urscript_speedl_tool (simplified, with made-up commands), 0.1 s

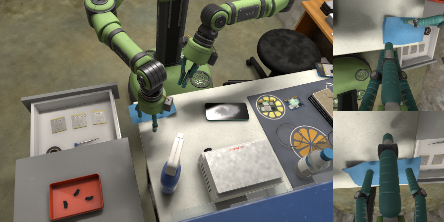R -8 764 425, 1 100 -2, -74 -1 -68, 72. L 94 697 528, -32 85 -42, -59 -53 -62, 8. Camera 1051, 5 86 51, 100 -5 0

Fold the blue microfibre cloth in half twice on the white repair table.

right: speedl(in_tool([-0.051, 0.019, -0.018, 0.41, 0.38, -0.26]), a=5)
right: rq_move(75)
left: speedl(in_tool([-0.021, 0.073, 0.071, -0.54, 0.12, -0.29]), a=5)
left: rq_move(237)
